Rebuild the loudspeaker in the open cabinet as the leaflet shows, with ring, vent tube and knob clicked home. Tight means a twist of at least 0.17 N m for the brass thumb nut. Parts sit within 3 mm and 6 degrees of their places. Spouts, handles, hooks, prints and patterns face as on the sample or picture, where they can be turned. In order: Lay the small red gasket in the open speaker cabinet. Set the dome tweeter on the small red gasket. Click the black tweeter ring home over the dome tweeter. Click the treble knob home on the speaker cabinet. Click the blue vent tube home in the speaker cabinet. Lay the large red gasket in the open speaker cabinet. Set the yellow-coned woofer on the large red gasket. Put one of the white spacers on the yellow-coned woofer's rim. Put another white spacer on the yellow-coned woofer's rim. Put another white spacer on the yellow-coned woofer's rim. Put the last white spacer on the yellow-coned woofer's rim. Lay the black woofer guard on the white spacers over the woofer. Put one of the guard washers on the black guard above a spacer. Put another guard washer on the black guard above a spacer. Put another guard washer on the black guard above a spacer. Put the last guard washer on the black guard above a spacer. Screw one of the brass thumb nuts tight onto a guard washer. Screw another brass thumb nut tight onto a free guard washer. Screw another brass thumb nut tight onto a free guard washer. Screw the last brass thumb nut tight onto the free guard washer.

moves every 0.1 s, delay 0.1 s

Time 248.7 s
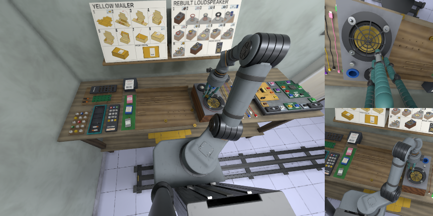C559 R583660372500600500450500413033e575550326

R499487500500497500500
R496483499500489500500
R493482497500478500500
R489484496500465500500
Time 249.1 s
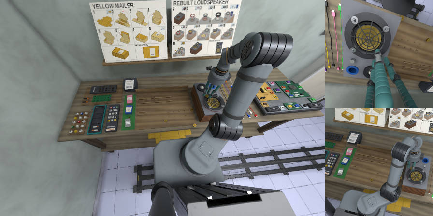C559 R582654372500600500461500408033e574548322

R486486495500456500500
R484490494499451500500
R484494494499449500500
R484498494499449500500
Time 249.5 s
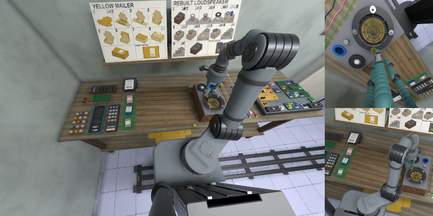C559 R576648370500600500526500403033e571546318

R483501494499448501500
R483506495499448501500
R484513495500449501500
R485524494500452501500
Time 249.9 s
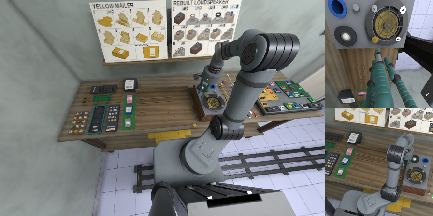C559 R569650367500600500586500450033e569546317

R486533494500456501500
R490542496500468500500e497513521
R493549498500479500500e498519527
R497547499500490501500
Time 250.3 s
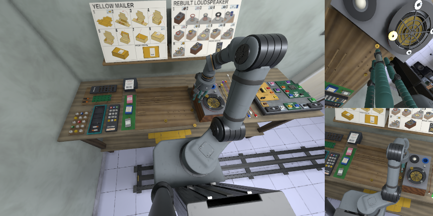C559 R564666365501600500600499505033e568552326

R500539499
R500527499
R500516500501500500500
R500507500
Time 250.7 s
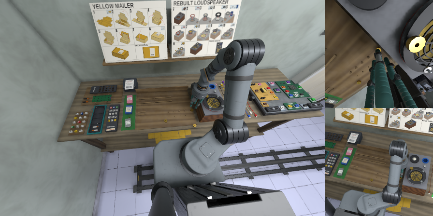C559 R563681365500600500599500510033e567558334

R500502500
hold
hold
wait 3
R500505500
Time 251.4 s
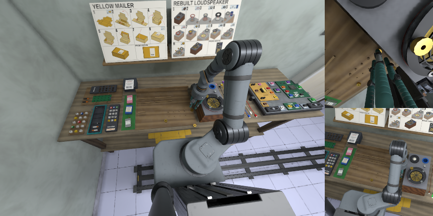C559 R563682365500600500599500510033e567558334

R500512499
R501520498
R501524498
R501522499
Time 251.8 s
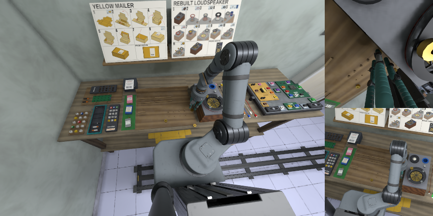C559 R563688365500600500599500510033e567563339

R500517500
R500512500
R500509500
R500505500
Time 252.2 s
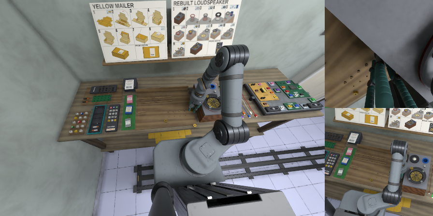C559 R563695364500600500599500510033e566567343

hold
R500500500
R500500500500500500481
hold
hold
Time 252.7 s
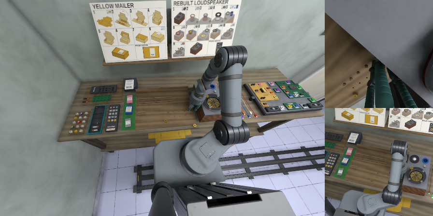C559 R563696364500600500599500510031e566568343

hold
hold
hold
hold
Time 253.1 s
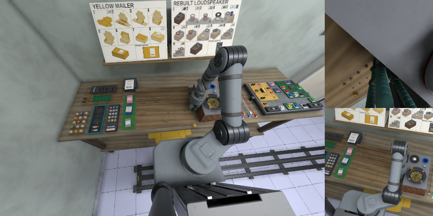C559 R563696364500600500599500510023e566568343

hold
hold
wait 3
R500494500
R500486500
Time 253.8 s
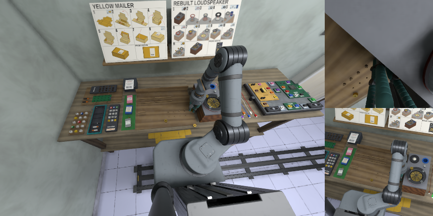C559 R563696364500600500599500510023e566568343

R500473500
R500462500
R500453500
R501449500
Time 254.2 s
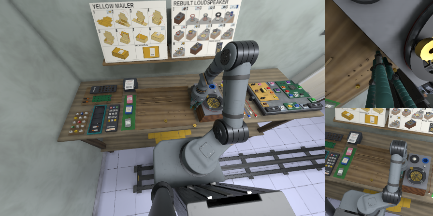C559 R563680364500600501599500510023e567557332

R502447501499498500500
R505449502499493500500
R512454503499484500500
R519461505499473500500
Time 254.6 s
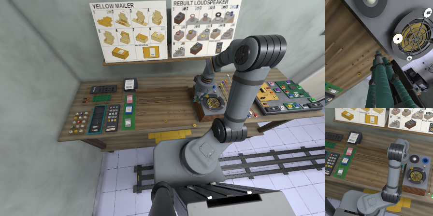C559 R566658365500600501598500522023e570548319

R528468507499463500500
R534474508500455500500
R537481509500451500500
R537487509500450500500
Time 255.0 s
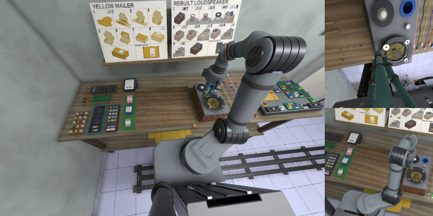C559 R579646368499600500566500575023e576547315

R537493509500450499500
R536497509500451499500
R534501508500453500500
R532505508500455500500
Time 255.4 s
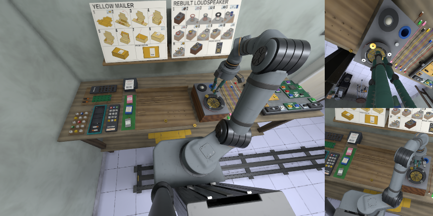C559 R593644371500600500508500600023e581549317

R528509507501461500500
R523512505501469500500
R515514503501479499500
R509515502500487499500
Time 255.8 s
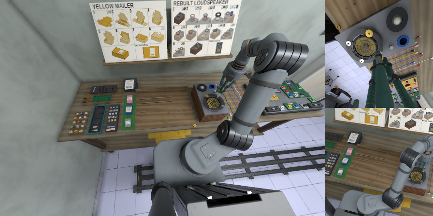C559 R605650374499600500454500589023e588554322

R503512502500494500500e505507502
R501509501500498500500
R501507500
R500506499
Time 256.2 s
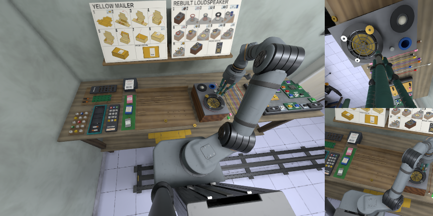C559 R606654375500600500449500586023e590557324

R499504500
hold
R500500500
hold
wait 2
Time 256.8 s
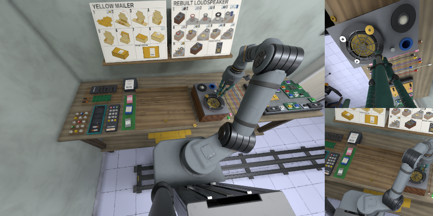C559 R606655374500600500449500586023e590557324

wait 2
R500501500
R500502500
R500504500
R500505500
R500505500
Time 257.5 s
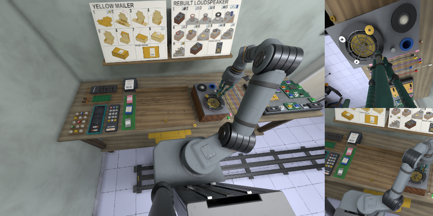C559 R606657374500600500449500586023e590557324

R500505500
R500505500
R500504500
R500503500
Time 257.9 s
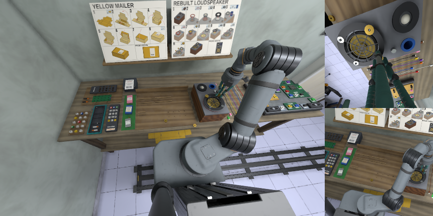C559 R606658375500600500449500586023e590558325

R500500500
hold
hold
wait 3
R500500501500522500500
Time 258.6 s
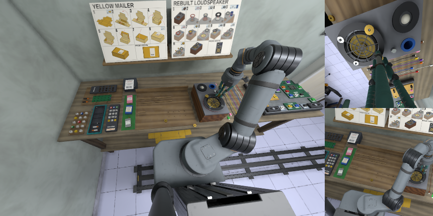C559 R606658374500600500449500586023e590558325

R500500501500544500500
R500500501500552499500
R500500501500553499500
R500500501500554499500
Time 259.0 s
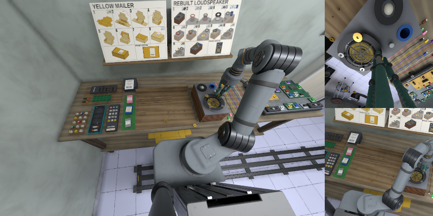C559 R606658374500600500508500600022e590557325

R500500501500554500500
R500500501500553499500
R500500501500553499500
R500500501500554499500
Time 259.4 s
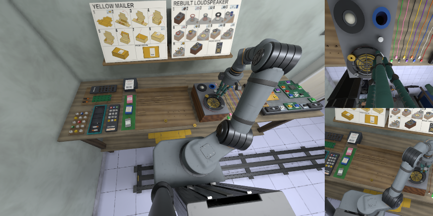C559 R606659375500600500577500564023e589556326

R500500501500554499500e500500499
R500500500500554499500
R500500500501554500500
R500500500500554500500
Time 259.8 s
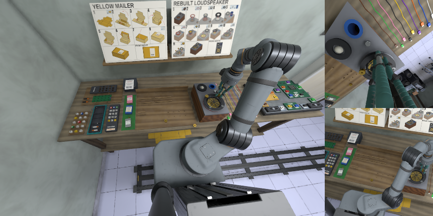C559 R606659375500600500599500488023e589556326

R500500500500553499500
R500500500501553499500
R500500500500554499500
R500500500500554499500
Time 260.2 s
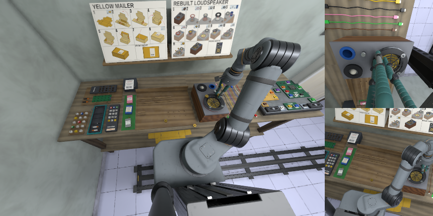C559 R606659375500600500561500421023e588555327

R500500500500553499500
R500500500500554500500
R500500500500554499500
R499500500500554499500
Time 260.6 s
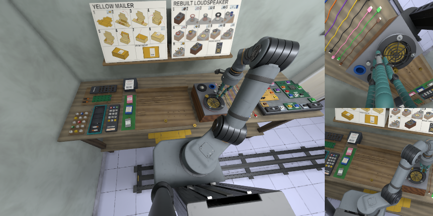C559 R606659375500600500485500401023e587554328

R499500500500554499500
R499500500500553499500e499501501
R499500500500553500500
R499500500500553500500
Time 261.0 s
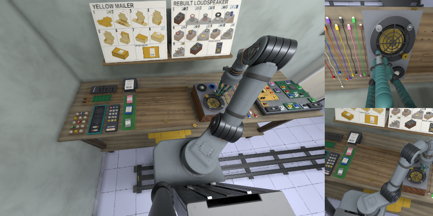C559 R606659375500600500419500442023e586554329

R499500500500553500500
R499500500500554500500
R499500501500550500500
R499500501500531500500
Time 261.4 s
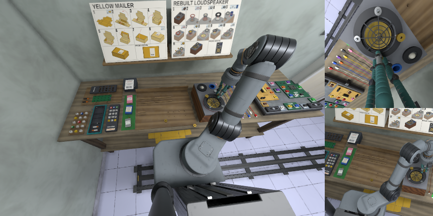C559 R606659374500600500401500517023e584553330

hold
hold
hold
R499500501500478500512
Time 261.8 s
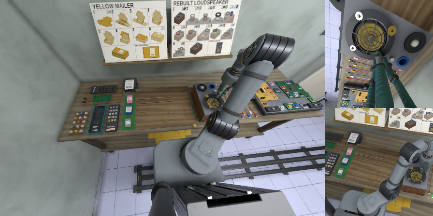C559 R606659375500600500406500535023e584553330

R499500501500455500500
R499500501500445500500
R500501500500446500500
R500500499500446500500
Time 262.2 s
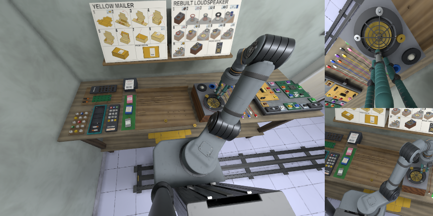C559 R606659375500600500404500474035e585554329

R501500499500446500500
R500500500500446501500
R500500500500446501500
R500500501500446501500e506503496
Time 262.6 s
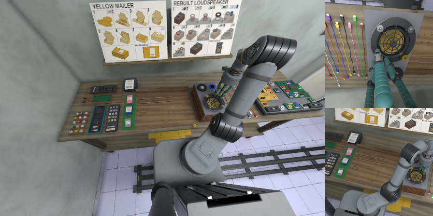C559 R606659375500600500444500417035e586554329

R501500500500446500500
R501500499500446500500
R500500500500446501500
R499500501500446501500
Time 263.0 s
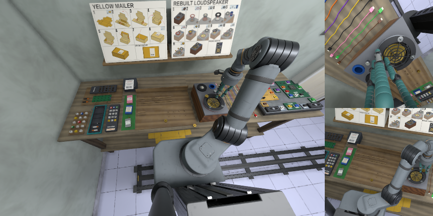C559 R606659375501600500521500402035e587555328

R500500500500446501500
R500500500500446500500
R500500500500446500500
R500500500500446500500
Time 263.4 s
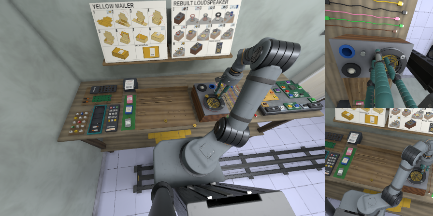C559 R606659375500600500590500457035e588556327

R500500500500446501500
R500500500500446501500
R500500500500446500500
R500500500500446500500
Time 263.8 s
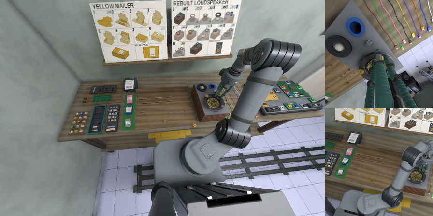C559 R606659375500600501594500535035e589556326

R500500500499446500500e503505498
R500500500499446500500
R500500500500446501500
R500500500500446501500
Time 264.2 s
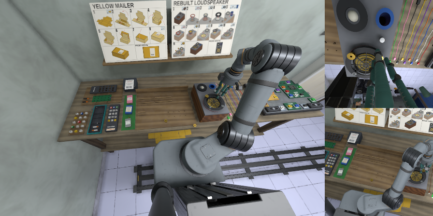C559 R605659375500600500539500592035e590557325

R500501500500446500500
R500500500500445500500
R500500500500453500481
R500500500500492500500
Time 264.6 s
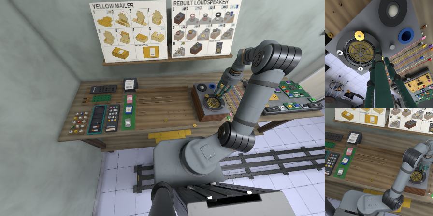C559 R606659375500600500461500592035e590558325

R500500500500532500500
R500500500500551500500
R500500500500555500500
R500500500500556500500
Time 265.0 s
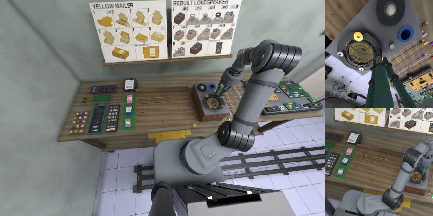C559 R606659375500600500504500600023e590557326

R500500500500556499500e500501500
R500500500500556499490
R500500500500555500500
R500500500500555500500
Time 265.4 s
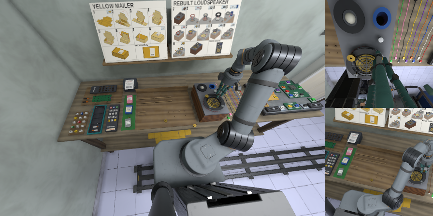C559 R606659375500600500577500564023e590557326

R500500500500555500500
R500500500500556500500
R499500500500556499500
R499500500500555499500
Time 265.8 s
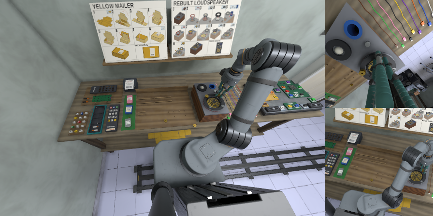C559 R606659375500600500600500497023e589556326

R499500500500555500500
R499500500500555500500
R499500500500555499500
R499500500500556499500e499500500
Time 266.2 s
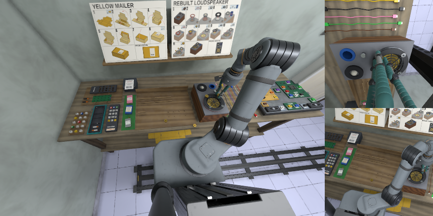C559 R606659375500600500558500418022e588555328

R499500500500556499500
R499500500500555500500
R499500501500555500500
R499500501500555499500
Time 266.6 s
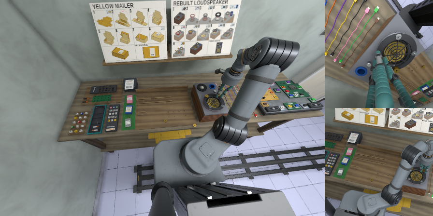C559 R606659374500600500479500402022e587555328

R499500501500556499500
R499500501500556499500
R499500501500555499500
R499500501500555499500
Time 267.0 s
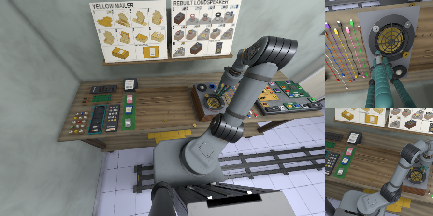C559 R606659374500600500414500450022e585554329

R499500501500555499500
R499500501500555499500
R500500501500552500500e499500502
R500500501500532500500
